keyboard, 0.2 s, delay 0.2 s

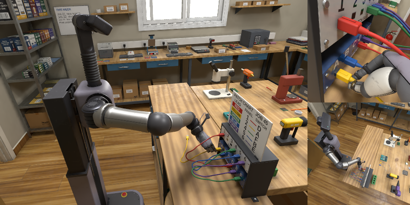R 277 663 714, 57 82 6, 11 0 -99, 0, tips 11 34 104, 14 46 106, 6 36 54, -9 35 49. Base. Camera 737, -2 47 88, 100 4 0

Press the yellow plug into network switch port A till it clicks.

> d4 w1
